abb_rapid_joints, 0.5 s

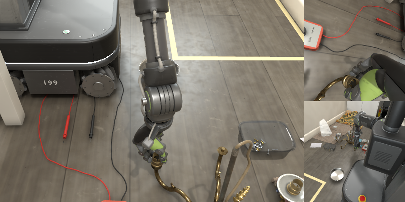R joints 88 36 -26 62 47 -45 140, 325 -499 100, 44 -24 -86, -68 54 -50, 28, tips 16 29 113, 26 73 114, 7 73 114, -12 47 61, -25 44 56. Torso joints 207. Camera 267 -943 756, 6 70 -71, 100 -5 4
MoveAbsJ [87.8,35.6,-26.2,61.6,47.2,-45.3,140.1], vmax, fine, tool0;
g_MoveTo 27.8;
Set_thumb [16.3,28.6,112.8];
Set_index [25.9,72.6,113.8];
Set_middle [6.9,72.5,113.9];
Set_ring [-11.7,46.7,61.1];
Set_little [-25.3,43.9,55.8];
Set_torso [207.5];

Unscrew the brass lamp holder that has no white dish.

MoveAbsJ [89.3,37.8,-23.4,62.1,33.0,-39.9,97.5], vmax, fine, tool0;
g_MoveTo 13.1;
Set_thumb [17.2,41.1,109.4];
Set_index [24.8,65.0,112.9];
Set_middle [6.9,65.6,111.9];
Set_ring [-11.6,46.7,57.5];
Set_little [-25.0,44.0,52.9];
